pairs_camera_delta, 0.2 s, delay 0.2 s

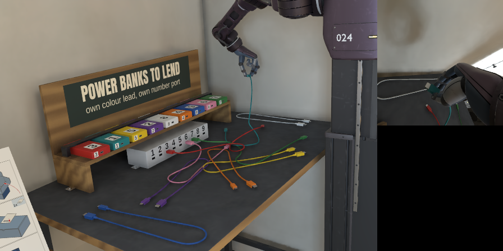R 237 -205 1597, 8 96 28, 99 -10 6, 11, tips 12 27 104, 19 49 106, 6 50 105, -9 36 47, -18 35 43. Base. Camera 1322, -9 -95 -29

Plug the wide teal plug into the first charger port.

position x=-2 y=+0 z=-4 rotation rx=+0.1 ry=+0.0 rz=-0.1 grip=-11 thumb thumb_x=+3 thumb_y=+22 thumb_z=-8 index index_x=-1 index_y=-12 index_z=-4 middle middle_x=-1 middle_y=-9 middle_z=-4 ring ring_x=+0 ring_y=-1 ring_z=+1 little little_x=+0 little_y=+0 little_z=+0 | base forward=+99 left=-2 turn_left=+0.2
